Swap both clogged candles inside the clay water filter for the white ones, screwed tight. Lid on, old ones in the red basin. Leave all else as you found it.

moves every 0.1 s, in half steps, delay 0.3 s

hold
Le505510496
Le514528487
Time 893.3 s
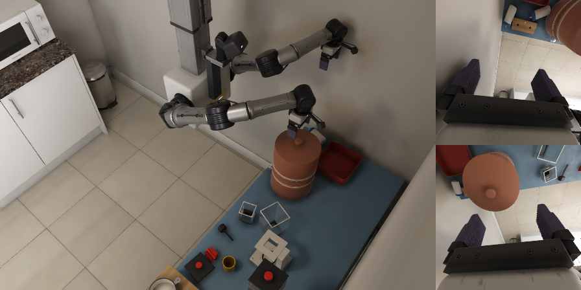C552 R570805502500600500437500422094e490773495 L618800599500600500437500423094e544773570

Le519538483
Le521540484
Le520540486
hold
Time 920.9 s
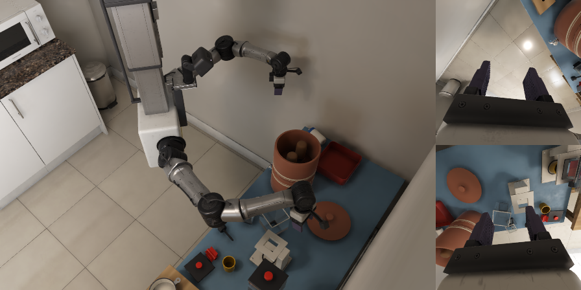C552 R563834406510599491431500428058e482811413 L564843599500600501492501400061e497811650

B515518424
B512518427
B510518432
R496502501 B509516437
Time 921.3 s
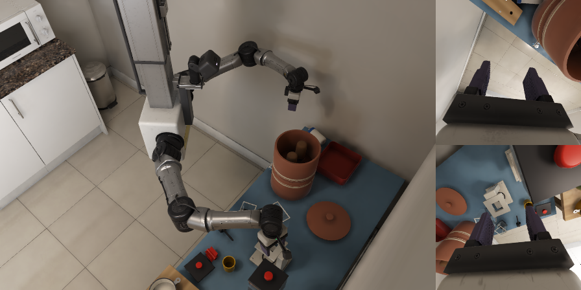C552 R531835384507599488416500446058e455811409 L579843571500600501468501405061e527811636

B507515443
B505513451
B504511460
B503509468
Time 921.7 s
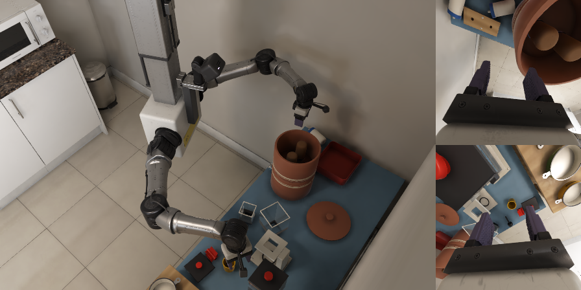C552 R500835372505599487407500465058e430811413 L585843545500600501449501414061e548811619

B502506477
B501503487
hold
hold
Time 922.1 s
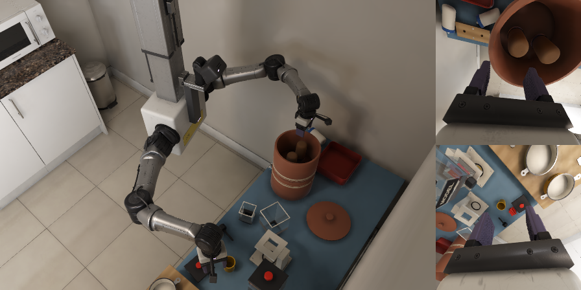C552 R480834369503599487403500476058e414811418 L585843531500600501440501420061e558811608

hold
hold
hold
L499518494
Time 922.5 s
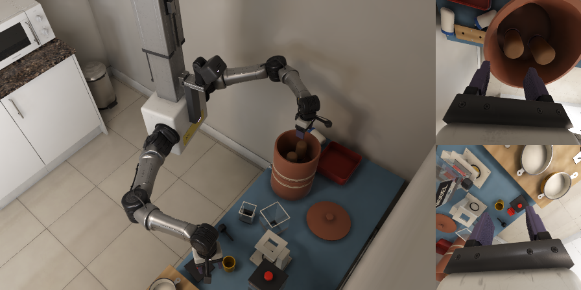C552 R478834369503599487403500477058e411811419 L585843529500600500439501421061e559811606

L498540488
L499564485
L499576485
L499572489
L500558496
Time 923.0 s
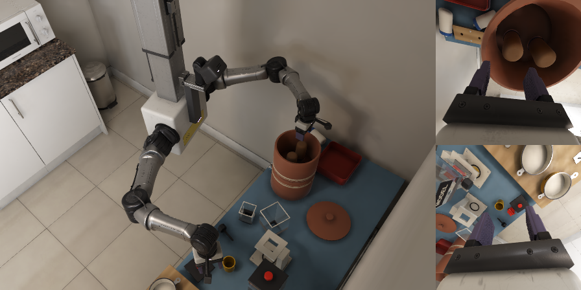C552 R478834369503599487403500477058e411811419 L584847528500600501439501421061e560813605

L501548502
L501540502
L500522500
hold
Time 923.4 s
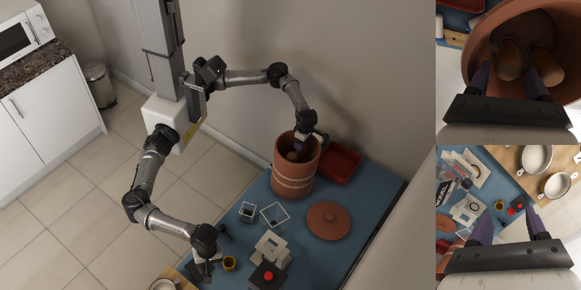C552 R478834369503599486403500477058e411811419 L584862526500600501439501421061e561821604

hold
L500498500498500501460
L500500500498500501460
L500500500500500500460
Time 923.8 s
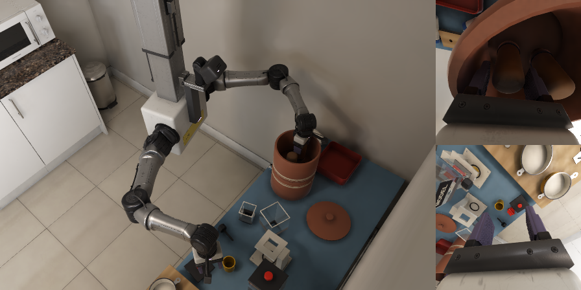C552 R478834369503599486403500477058e411811419 L584868526500600500439501421061e562823604

hold
L500500500500500500460
L500500500500500500490
L500500500500500500490
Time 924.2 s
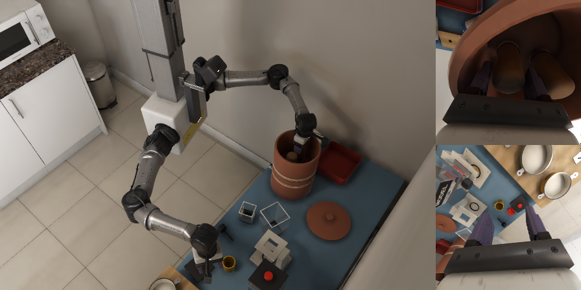C552 R478834369503599487403500477058e411811419 L584868526500600500439500421053e562824605

L500500500500500500490
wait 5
L500500500500450500500
L500500500500402500500e499490498
L500500500500384500500
L500500500500382500500
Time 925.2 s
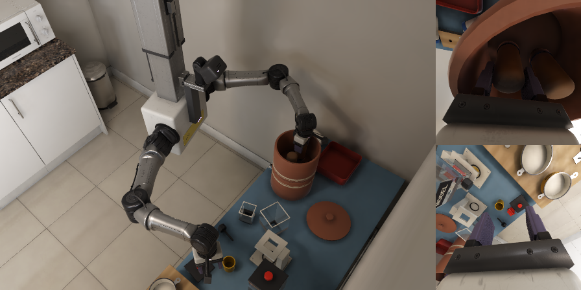C552 R478834369503599486403500477058e411811419 L584868526500600500442500418049e562824605

L500500500500382500500
L500500500500382500500e497488499
L500500500500382500500
L501500502500382500500
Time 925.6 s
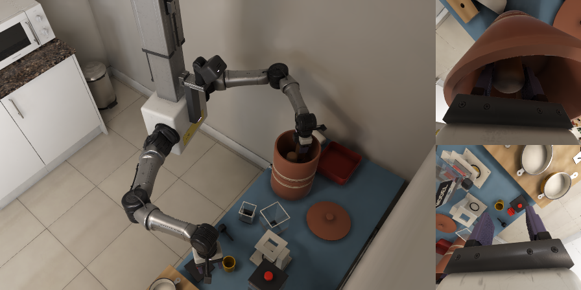C552 R478834369503599486403500477058e411811419 L584868526500600500525500403049e561822604

L501500502500382500500
L499500503500382500500
L499500503500384500500e497484499
L498500501500384500500
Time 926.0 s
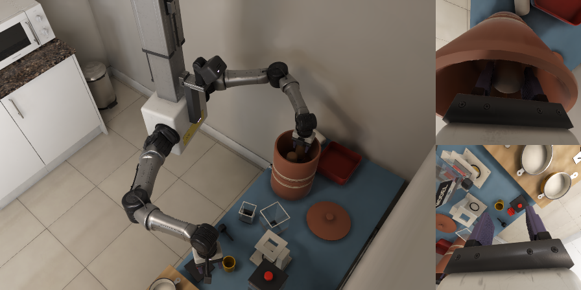C552 R478834369503599486403500477058e411811419 L584868526500600500591500459049e561820604

L498500501500382500500
L498500501500384500500
L498500501500382500500
L498500501500382500500
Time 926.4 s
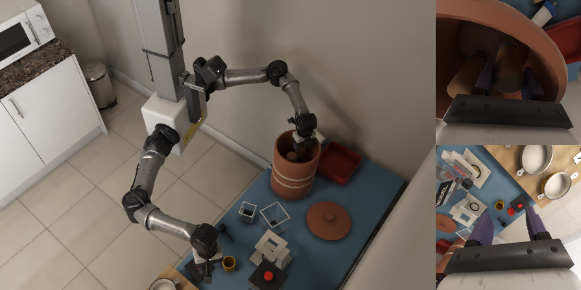C552 R478834369503599486403500477058e411811419 L585867526500600500590500545049e561817604

L498500501500384500500e495480498
L498500501500384500500
L498500501500384500500
L497500499500382500500
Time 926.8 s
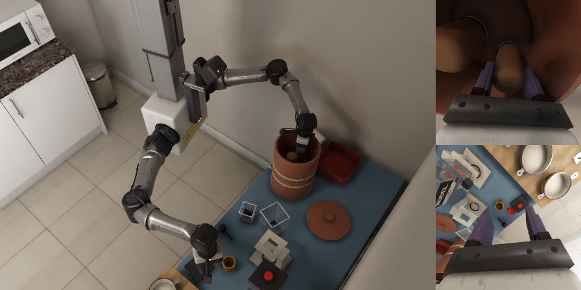C552 R478834369503599486403500477058e411811419 L585867526500600500522500598049e560815604

L497500499500382500500
L497500499500392500500
L497500499500432500500
L497500499500476500500
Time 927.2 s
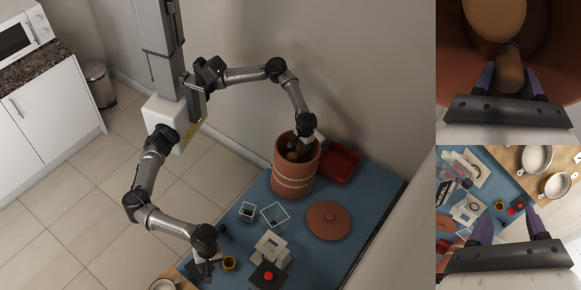C552 R478834369503599487403500477058e411811419 L585867526500600500438500578049e559811603

hold
hold
L497500499500502500510
hold
